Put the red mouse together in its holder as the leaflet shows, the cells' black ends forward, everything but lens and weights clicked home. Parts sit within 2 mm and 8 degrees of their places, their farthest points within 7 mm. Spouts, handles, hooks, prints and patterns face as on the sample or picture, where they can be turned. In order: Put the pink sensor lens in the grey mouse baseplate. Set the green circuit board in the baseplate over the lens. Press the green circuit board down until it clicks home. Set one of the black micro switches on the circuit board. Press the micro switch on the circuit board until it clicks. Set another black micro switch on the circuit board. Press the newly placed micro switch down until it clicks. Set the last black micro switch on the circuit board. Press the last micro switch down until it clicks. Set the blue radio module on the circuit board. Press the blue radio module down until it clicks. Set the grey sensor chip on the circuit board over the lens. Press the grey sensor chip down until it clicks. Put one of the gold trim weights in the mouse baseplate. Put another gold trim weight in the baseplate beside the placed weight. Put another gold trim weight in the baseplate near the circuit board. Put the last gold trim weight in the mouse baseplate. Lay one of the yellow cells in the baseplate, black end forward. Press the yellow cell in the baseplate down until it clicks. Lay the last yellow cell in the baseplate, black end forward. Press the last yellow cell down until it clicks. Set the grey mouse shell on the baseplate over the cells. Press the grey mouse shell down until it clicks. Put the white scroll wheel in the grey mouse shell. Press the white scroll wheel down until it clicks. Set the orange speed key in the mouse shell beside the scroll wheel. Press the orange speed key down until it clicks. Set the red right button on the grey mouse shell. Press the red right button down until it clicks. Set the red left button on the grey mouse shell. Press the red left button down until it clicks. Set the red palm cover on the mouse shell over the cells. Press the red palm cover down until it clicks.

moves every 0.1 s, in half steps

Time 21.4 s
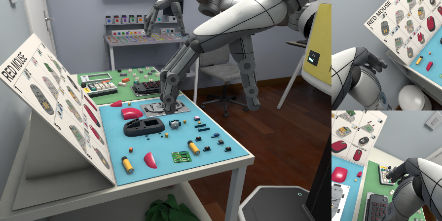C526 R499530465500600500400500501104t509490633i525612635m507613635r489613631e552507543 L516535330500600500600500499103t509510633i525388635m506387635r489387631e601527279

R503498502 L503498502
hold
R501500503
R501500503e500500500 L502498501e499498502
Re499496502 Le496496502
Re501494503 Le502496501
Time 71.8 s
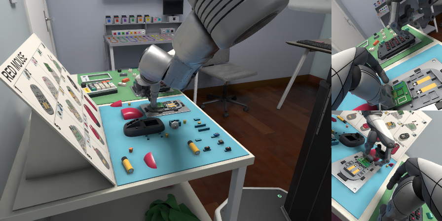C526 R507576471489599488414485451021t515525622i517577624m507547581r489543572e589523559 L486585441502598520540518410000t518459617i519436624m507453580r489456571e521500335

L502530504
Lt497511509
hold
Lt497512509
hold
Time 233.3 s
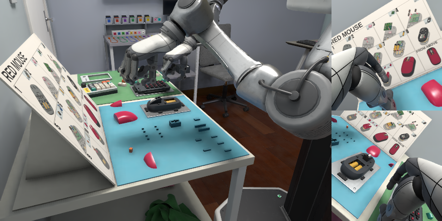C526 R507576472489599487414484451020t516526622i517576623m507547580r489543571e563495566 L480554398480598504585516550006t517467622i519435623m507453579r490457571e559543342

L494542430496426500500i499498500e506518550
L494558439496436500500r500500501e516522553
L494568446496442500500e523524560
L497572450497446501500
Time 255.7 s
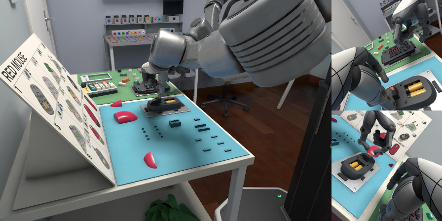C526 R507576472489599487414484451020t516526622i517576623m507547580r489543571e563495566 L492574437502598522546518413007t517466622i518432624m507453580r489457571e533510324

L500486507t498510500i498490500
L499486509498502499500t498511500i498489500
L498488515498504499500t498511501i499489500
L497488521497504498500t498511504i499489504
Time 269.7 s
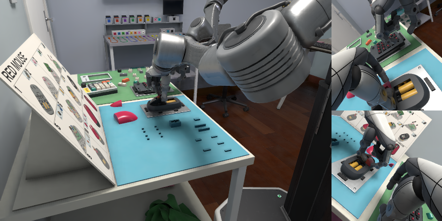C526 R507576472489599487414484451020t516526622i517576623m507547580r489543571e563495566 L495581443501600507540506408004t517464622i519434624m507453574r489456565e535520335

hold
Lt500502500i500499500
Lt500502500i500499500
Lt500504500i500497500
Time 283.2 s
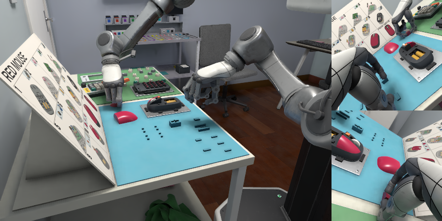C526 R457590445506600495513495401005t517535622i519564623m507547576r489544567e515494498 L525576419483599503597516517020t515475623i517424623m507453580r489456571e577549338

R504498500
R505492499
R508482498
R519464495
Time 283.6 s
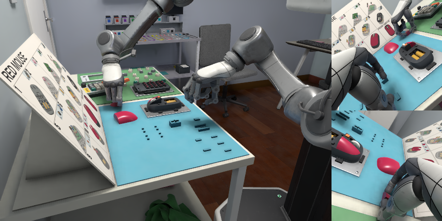C526 R458588445506600495513495401005t517535622i519564624m507547574r489545566e514492500 L525576419483599503597516517020t515475623i517424623m507453580r489456571e577549338

R537452491500498500500
R561444482499494502500
R582446478500492500500
R598458474500492500500
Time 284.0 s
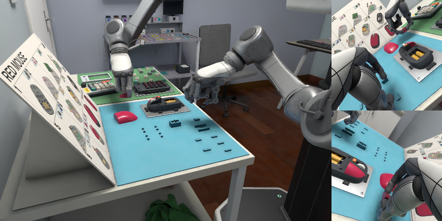C526 R469578442505600496516495401005t517535622i519564624m507547574r489545566e512477511 L525576419483599503597516517020t515475623i517424623m507453580r489456571e577549338

R606474469498492499500
R609490468499492497500
R600500470499492497500
R580510477498492499500
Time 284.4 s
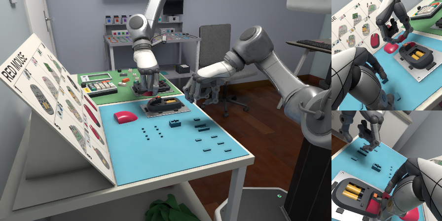C526 R491575435506600496522495403005t517535622i519564624m507547574r489545566e513470517 L525576419483599503597516517020t515475623i517424623m507453580r489456571e577549338

R555516485
R532518493501498498500
R514514496501498498500
hold
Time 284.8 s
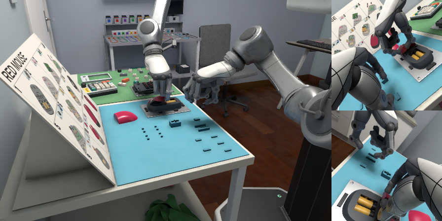C526 R498579433506600496524495403004t517535622i519564624m507547574r489545566e513472517 L525576419483599503597516517020t515475623i517424623m507453580r489456571e577549338

hold
hold
hold
Rt500503499i501496499
R502500501
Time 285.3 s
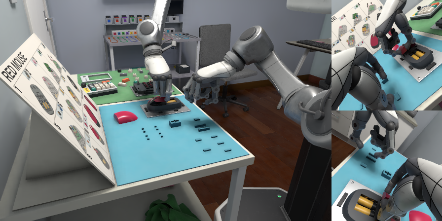C526 R498579433506600496525495403004t517535622i519564624m507547574r489545566e513473517 L525576419483599503597516517020t515475623i517424623m507453580r489456571e577549338

R500504500497500498500
R500508500495498497500t499503499
R501510503t499503499
R501508503498500499500t499503499
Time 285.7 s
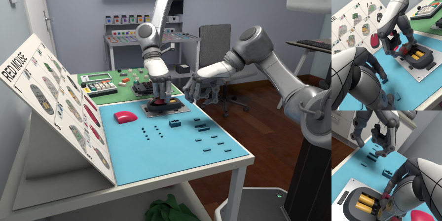C526 R498581434508600494525492404004t517535622i519564624m507547574r489545566e514476517 L525576419483599503597516517020t515475623i517424623m507453580r489456571e577549338

R501504503t499503499
Rt499503499
Rt499503499
R500500500t499503499
Rt499503499
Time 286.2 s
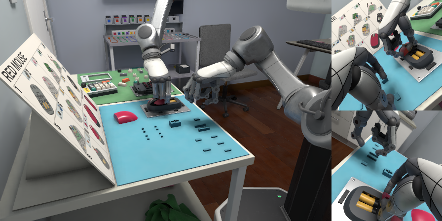C526 R498581434508599494525492404004t517535622i519564624m507547574r489545566e514477518 L525576419483599503597516517020t515475623i517424623m507453580r489456571e577549338

Rt499503499
Rt499502499i500497499
Rt500501500i500499500
Rt500499500i500501500
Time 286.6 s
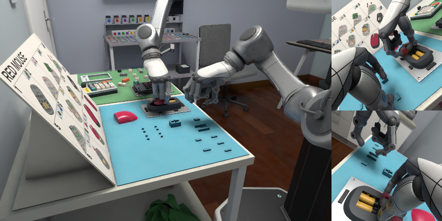C526 R498581434508599494525492403004t517535622i519564624m507547574r489545566e514477517 L525576419483599503597516517020t515475623i517424623m507453580r489456571e577549338

hold
Rt500499500i500501500
Rt500498500i500501500
Rt499496500i499504500
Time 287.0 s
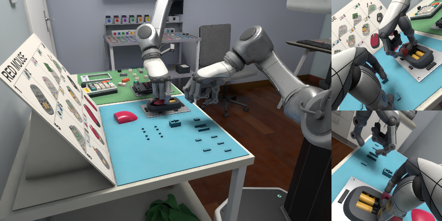C526 R498581434508599494525492403006t517534622i519566625m507547574r489545566e514477517 L525576419483599503597516517020t515475623i517424623m507453580r489456571e577549338

Rt499495500i500503499
Rt499495500
hold
R504498500
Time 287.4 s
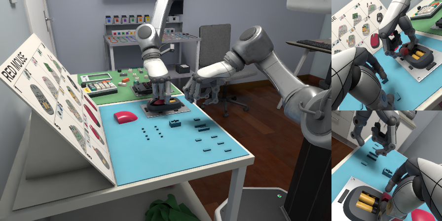C526 R498581434508599494525492403013t516529622i519569624m507547574r489545566e514477517 L525576419483599503597516517020t515475623i517424623m507453580r489456571e577549338

R512498503500504500500
R518496506500510500500t500501500i499501500m500500501r500500501
R522496510500516500500t500502500m500500503r500499503
R519498515500522500500t500503500m500500505r500499504
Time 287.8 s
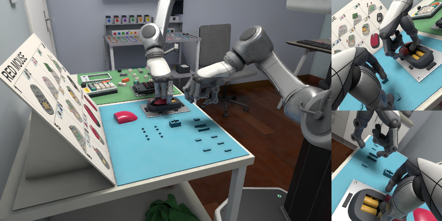C526 R501581435508599493518492402013t516529622i518570624m507547575r489544567e515476521 L525576419483599503597516517020t515475623i517424623m507453580r489456571e577549338

R511500520500528500500r500499504
R503500523500528500500
R496500514499518502500m500500502
R492498502499508502500r500500501
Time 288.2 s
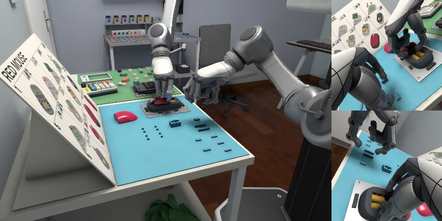C526 R501581439506599492501492400011t517531622i518570624m507547579r489543571e519477528 L526576419483599503597516517020t515475623i517424623m507453580r489456571e577549338

R490498497
R491498495
R491498495
R493498496
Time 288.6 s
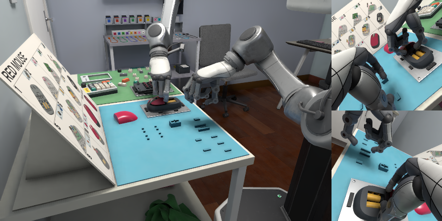C526 R499581438506599492500492400011t517532622i518570624m507547580r489543571e519477528 L525576419483599503597516517020t515475623i517424623m507453580r489456571e577549338

R495498497
R496498495
hold
R501496498
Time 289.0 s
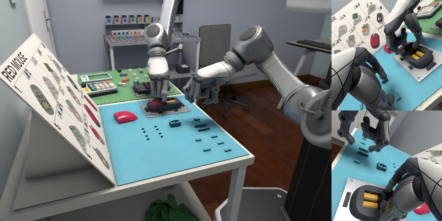C526 R498581438506599492500492400011t517532622i518570624m507547580r489543571e518477527 L525576419483599503597516517020t515475623i517424623m507453580r489456571e577549338

R502492501500490500500
R502486501500480500500
R497482498500472500500
R494482499500472500500
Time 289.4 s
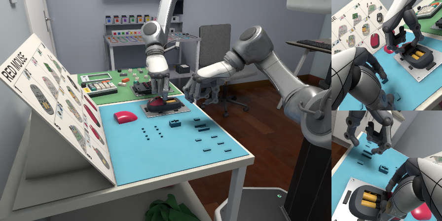C526 R498579438507599492512491401011t517532622i518570624m507547580r489543571e517475524 L525576419483599503597516517020t515475623i517424623m507453580r489456571e577549338

R496486500502482501500
R501494498
hold
hold
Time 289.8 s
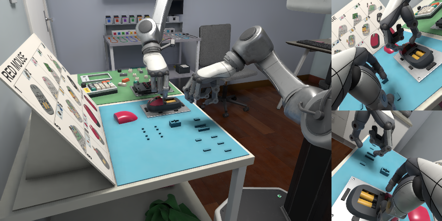C526 R497578438507600493520492402011t517532622i518570624m507547580r489543571e515473522 L525576419483599503597516517020t515475623i517424623m507453580r489456571e577549338

R497494501504498500500t500498500i500502500
R493492500510496499500t499495500i499505500
R483492497521494500500t499492500i499508500
R474496497529492503500t499492500i499508500
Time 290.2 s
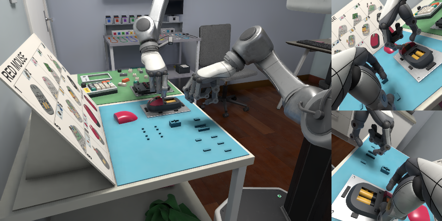C526 R495577438507600501523499403018t516527622i517575624m507547580r489543571e512468516 L525576419483599503597516517020t515475623i517424623m507453580r489456571e577549338

R473498498530492504500
R478500501527494502500
R488500500517496503500
R497502501
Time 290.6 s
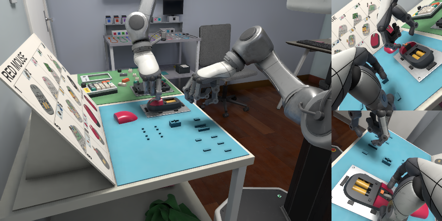C526 R490577439505598519527517405025t515522622i517580624m507547580r489543571e508460502 L525576419483599503597516517020t515475623i517424623m507453580r489456571e577549338

R502508501
R503512502
R502514501
R503520502
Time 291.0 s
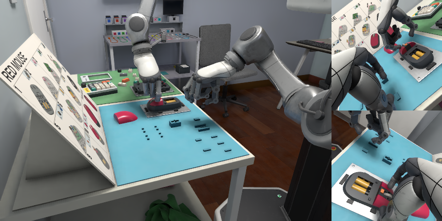C526 R490578438505598519527517405025t515522622i517578622m507547580r489543571e508462501 L526576419483599503597516517020t515475623i517424623m507453580r489456571e577549338

R502524504
R501528505i499503503
R502532508i499505505
R503532511i498507507
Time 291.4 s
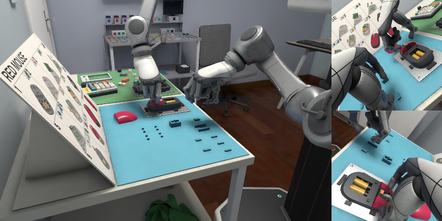C526 R490580437505598518527516405022t515522622i518574618m507547580r489543571e508464501 L526576419483599503597516517020t515475623i517424623m507453580r489456571e577549338

R502530513i498510508 L499500502
Ri497512509
Ri497514510
Ri496515510
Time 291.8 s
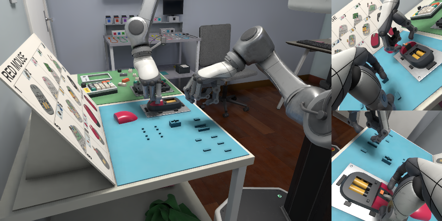C526 R490580437506598517527515405022t515522622i519573618m507547580r489543571e508465501 L526576419483599503597516517020t515475623i517424623m507453580r489456571e577549338

hold
Ri496515510
hold
Ri496516510
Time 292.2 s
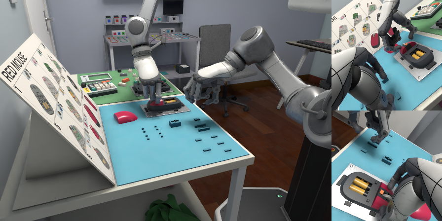C526 R490580437506598517527515405022t515522622i518574618m507547580r489543571e508465501 L526576419483599503597516517020t515475623i517424623m507453580r489456571e576549338

R502526513t500497500i496519509 L503496499
R502520513t499494503i496524511 L509492492497502501500
R502506513t498492506i497527512 L523488481492504502500
R505486512i498522510 L538484466487504506500
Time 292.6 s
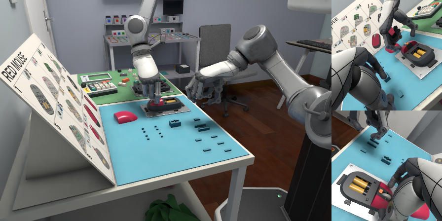C526 R489580438505598518527516405037t514517625i515592629m507547580r489543571e508464501 L528574417483598501597517515020t515475623i517424623m507453580r489456571e578549336

R499462502502500501500i500509504 L549486455485504510500e546500469
R485436489496498502500t500498501i501494501 L557492450485506510500e576504468
R475442479491496504500t500499500i501490499 L551498456486506508500e581504473
R454458471486496504500t500498501 L536504470490504506500e561502482
